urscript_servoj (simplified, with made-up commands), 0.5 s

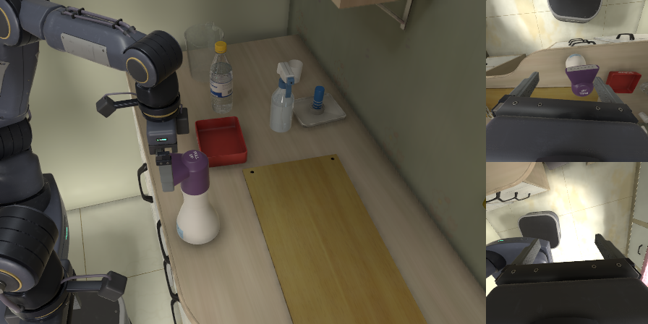R joints 15 -11 4 95 -19 92 -13, 302 -369 271, 0 0 -100, 0 -100 0, 110. L joints -44 37 -5 61 -13 95 40, 444 -39 273, 0 0 -100, 0 100 0, 110. Torso joints 396. Base. Camera 490 -688 918, 10 70 -71, 99 -13 2
right: servoj([0.2674, -0.1942, 0.0669, 1.6589, -0.3287, 1.6028, -0.2243])
right: rq_move(0)
left: servoj([-0.7667, 0.6404, -0.0819, 1.0723, -0.2188, 1.6579, 0.7016])
left: rq_move(0)
set_torso([0.396])
set_base([0.000, 0.000, 0.0000])

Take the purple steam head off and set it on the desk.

right: servoj([0.2500, -0.1226, 0.0752, 1.7418, -0.3793, 1.3298, -0.2121])
left: servoj([-0.7068, 0.6564, -0.1180, 0.9986, -0.2144, 1.6852, 0.7202])
left: rq_move(32)
set_base([0.000, 0.000, -0.0004])
